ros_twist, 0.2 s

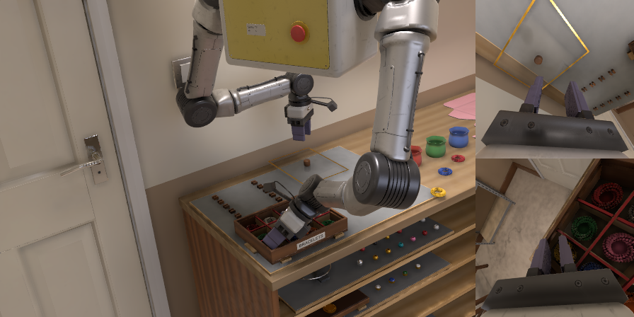R -90 57 54, -46 54 -70, 88 40 -27, 18. L 329 234 150, 0 0 -100, -98 -21 0, 40. Base. Camera -1022 -697 864, 67 60 -43, 63 -77 -11

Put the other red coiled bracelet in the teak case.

right_twist: {linear: {x: 0.022, y: -0.006, z: 0.135}, angular: {x: 0.00, y: 0.00, z: -0.02}}
right_gripper: {position: 0.018}
left_twist: {linear: {x: 0.000, y: 0.000, z: 0.000}, angular: {x: 0.00, y: 0.00, z: 0.00}}
left_gripper: {position: 0.040}
cmd_vel: {linear: {x: 0.000, y: 0.000}, angular: {z: 0.00}}
